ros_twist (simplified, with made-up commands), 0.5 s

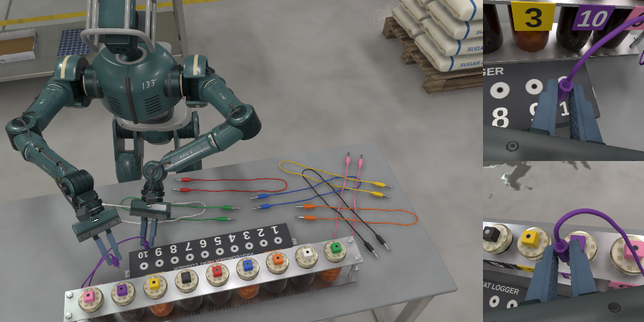R 701 38 1056, 67 42 -61, 53 -85 0, 14. L 582 86 930, 78 -11 -61, -13 -99 1, 14. Base. Camera 1229 369 2050, -65 0 -76, 0 100 -1

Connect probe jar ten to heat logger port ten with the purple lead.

right_twist: {linear: {x: 0.072, y: 0.012, z: -0.021}, angular: {x: 0.00, y: 0.00, z: 0.00}}
right_gripper: {position: 0.000}
left_twist: {linear: {x: 0.066, y: -0.025, z: -0.015}, angular: {x: 0.00, y: 0.00, z: 0.00}}
left_gripper: {position: 0.000}
cmd_vel: {linear: {x: 0.000, y: 0.000}, angular: {z: 0.000}}
